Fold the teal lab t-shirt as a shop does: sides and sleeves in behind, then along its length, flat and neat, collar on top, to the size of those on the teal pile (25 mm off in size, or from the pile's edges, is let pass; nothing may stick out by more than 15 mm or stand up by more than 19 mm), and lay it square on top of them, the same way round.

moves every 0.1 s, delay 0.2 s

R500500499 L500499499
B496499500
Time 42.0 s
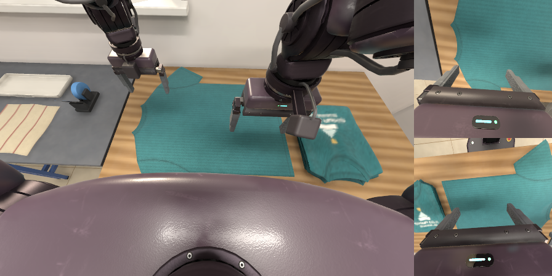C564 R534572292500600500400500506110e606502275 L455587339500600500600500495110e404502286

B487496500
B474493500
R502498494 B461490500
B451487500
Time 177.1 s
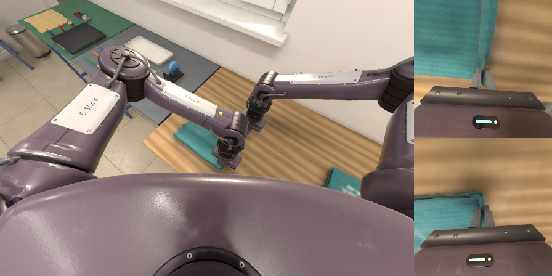C564 R554653334503600498579497439006e602545298 L523653294503600498579497438007e458553316

R497473501501500501500 L497473501501500502500
R497472501 L497473500
R497472500 L496473500501500501500
R496472500e500485497 L496472501e497477500
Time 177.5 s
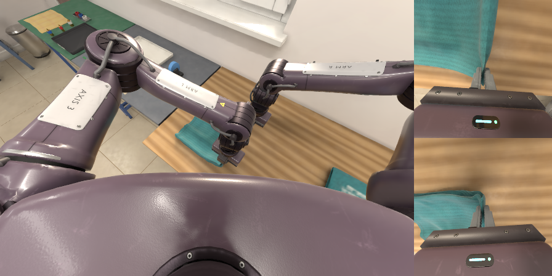C564 R553642335500600500579500439006e605540295 L522642295500600500579500438007e458546317

R497472501e499485498 L497472501e497470498
R497472501500500500500e500487498 L497472500e497466495
R497472500e499487497 L497473500e496468495
R497472501e497483498 L497473501e493476495
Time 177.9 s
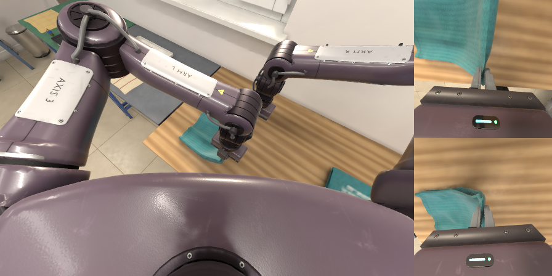C564 R552630335500600500579500438006e606533293 L521630295500600501579500438007e456536316

R496472501e495479498 L496472501e491482496
R495472501e495480497 L496472501e492478494
R496472501e494480497 L496473501e493473491
R497473501e494479496 L496473501e492477492
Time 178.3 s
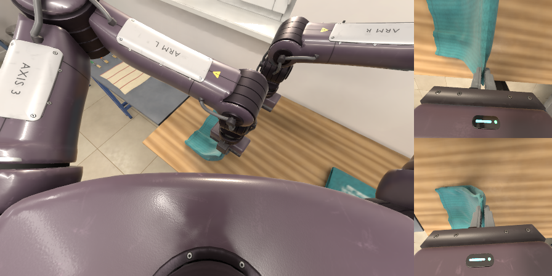C564 R551618336500600500579500438006e605526291 L519617296500600501579500438007e453525314

R497472501e494481496 L497472501e491483493
R496472501e493481495 L496472501e491480491
R496472501e491480495 L496473501e492476488
R495472501e492482495 L496473501e492479488
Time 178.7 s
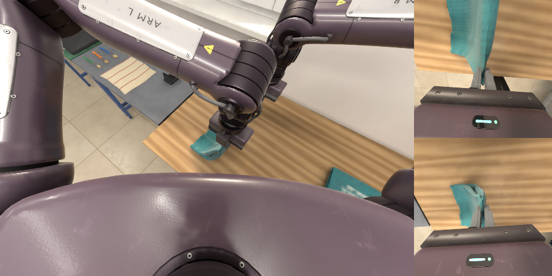C564 R550605337500600500579500438006e603517289 L518605297500600501579500438007e450514311

R495472501e491482495 L496473501e491485491
R496472502e489480493 L496472501e491486492
R496473502e489482494 L496472502e492483488
R495473502e489483493 L495473502e492479484
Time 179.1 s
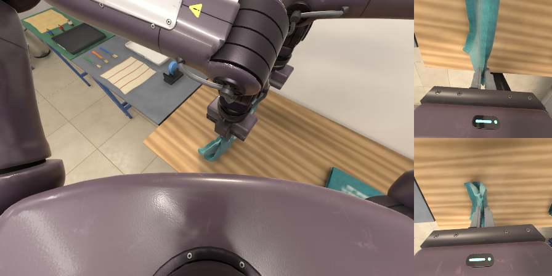C564 R549593338500600500579500438006e600508286 L517593298500600500579500438007e446505306

R495472501e487481492 L495473501e492482485
R495472501e487483493 L495473501e493486487
R495473501e487484493 L495473501e494484485
R496474502e485483492 L496474502e495482482
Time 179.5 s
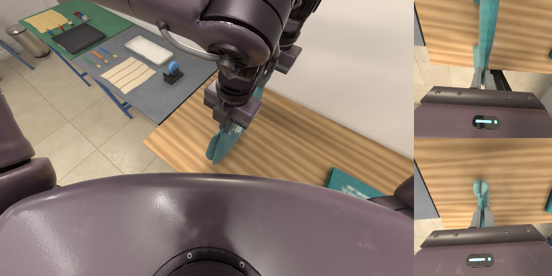C564 R547581339500600500579500438006e595499282 L515581299500600501579500438007e442497299

R496475502e486485493 L496475502e495485484
R496477502 L496477501e496490488
R496479501 L496480501e498492490
R497483501 L497483501e498492489
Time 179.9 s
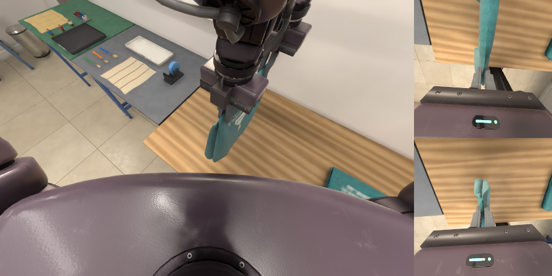C564 R546570341500600500579500438006e590492279 L514570301500600501579500439007e439490292

R497486501e490492496 L497486501e499491489
R498489500e490492495 L498490500e500492490
R498492499e492494496 L498493499e500494492
L498496499e500497495
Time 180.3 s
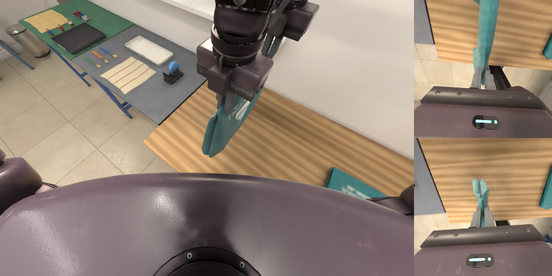C564 R545563342500600500579500438006e585489277 L513563302500600500579500438007e438486287

hold
hold
R500499499
hold
